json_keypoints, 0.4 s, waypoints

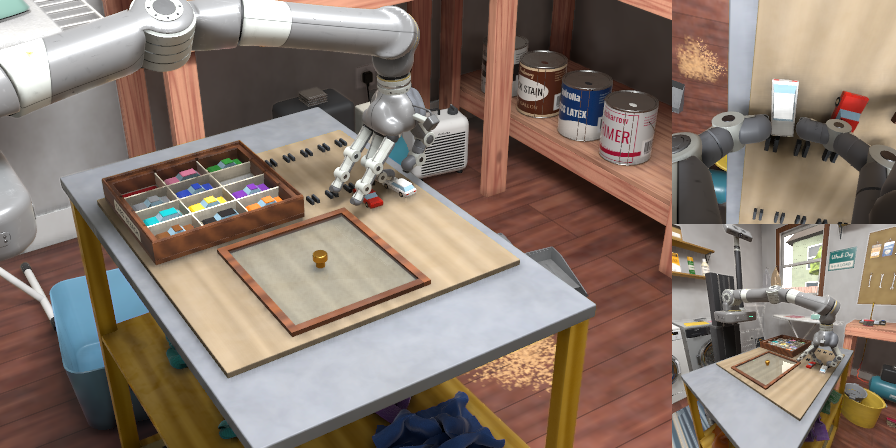R 845 2 49, 5 0 -100, -99 -13 -5, 22, tips 0 -24 158, 30 124 157, 0 21 160, -30 124 157. Base. Camera -33 -1313 914, 42 74 -52, 86 -51 -4
{"arm": {"points": [838.8, 1.2, 169.1, 865.4, 4.5, 50.2, 824.0, -0.9, 48.2], "thumb": [0.0, -23.7, 158.0], "index": [30.3, 124.4, 157.1], "middle": [0.0, 21.5, 160.2], "ring": [-30.3, 124.3, 156.8]}, "base": [0.0, 0.0, 0.000]}

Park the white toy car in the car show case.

{"arm": {"points": [838.3, 0.2, 154.0, 864.9, 3.5, 35.2, 823.6, -1.9, 33.1], "thumb": [0.0, -24.0, 157.7], "index": [30.3, 124.0, 157.6], "middle": [0.0, 21.6, 160.2], "ring": [-30.3, 124.0, 157.2]}, "base": [0.1, 0.0, 0.000]}
